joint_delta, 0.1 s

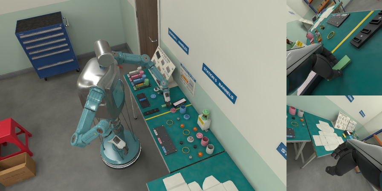R joints -23 50 63 132 59 -100 23, 287 -521 330, 1 0 -100, 91 -42 1, 38, tips 15 20 125, 21 73 125, 4 73 125. L joints 68 34 -106 64 124 -26 -62, 510 184 15, 0 0 -100, -44 90 0, 22, tips 15 -24 125, 21 -60 126, 4 -61 125. Torso joints 398. Base. Camera 628 -1171 1536, -17 68 -71, 98 17 -7

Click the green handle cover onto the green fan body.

R500501499499500500501501t500499500 L496499503497502500494482t503466488i499516493m501511496 B500500500
